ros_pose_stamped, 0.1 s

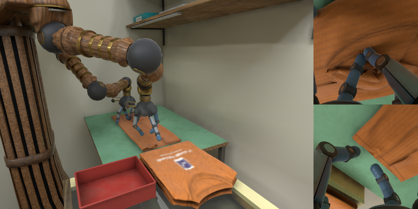R 466 -253 928, 0 -1 -100, 100 3 0, 36, tips 0 -28 179, 146 0 157, 0 28 179, -146 0 157. L 514 247 847, -1 0 -100, -46 89 1, 0, tips 0 8 183, 116 0 177, 0 -10 183, -124 0 174. Base. Camera 88 -1196 1377, 41 87 -28, 90 -43 -3
right_pose: {position: {x: 0.4665, y: -0.2526, z: 0.9277}, orientation: {x: 0.695, y: 0.719, z: -0.003, w: 0.001}}
right_gripper: {position: 0.0359}
right_thumb: {thumb_x: 0.0000, thumb_y: -0.0277, thumb_z: 0.1788}
right_index: {index_x: 0.1457, index_y: 0.0000, index_z: 0.1575}
right_middle: {middle_x: -0.0001, middle_y: 0.0278, middle_z: 0.1791}
right_ring: {ring_x: -0.1457, ring_y: 0.0000, ring_z: 0.1575}
left_pose: {position: {x: 0.5144, y: 0.2467, z: 0.8473}, orientation: {x: 0.237, y: -0.971, z: -0.003, w: 0.002}}
left_gripper: {position: 0.0000}
left_thumb: {thumb_x: 0.0000, thumb_y: 0.0078, thumb_z: 0.1825}
left_index: {index_x: 0.1156, index_y: 0.0000, index_z: 0.1765}
left_middle: {middle_x: 0.0002, middle_y: -0.0104, middle_z: 0.1831}
left_ring: {ring_x: -0.1239, ring_y: 0.0001, ring_z: 0.1743}
base: {forward: 0.0000, left: 0.0000, turn_left: 0.000}

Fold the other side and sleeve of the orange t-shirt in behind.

right_pose: {position: {x: 0.4666, y: -0.2525, z: 0.9276}, orientation: {x: 0.695, y: 0.719, z: -0.003, w: 0.001}}
right_thumb: {thumb_x: 0.0000, thumb_y: -0.0275, thumb_z: 0.1788}
right_index: {index_x: 0.1458, index_y: 0.0000, index_z: 0.1574}
right_middle: {middle_x: -0.0001, middle_y: 0.0279, middle_z: 0.1791}
right_ring: {ring_x: -0.1456, ring_y: 0.0000, ring_z: 0.1574}
left_pose: {position: {x: 0.5121, y: 0.2469, z: 0.8531}, orientation: {x: 0.229, y: -0.973, z: 0.001, w: 0.001}}
left_thumb: {thumb_x: 0.0000, thumb_y: -0.0150, thumb_z: 0.1695}
left_index: {index_x: 0.1157, index_y: 0.0000, index_z: 0.1765}
left_middle: {middle_x: 0.0001, middle_y: 0.0199, middle_z: 0.1644}
left_ring: {ring_x: -0.1290, ring_y: 0.0001, ring_z: 0.1707}
base: {forward: 0.0001, left: 0.0002, turn_left: 0.000}
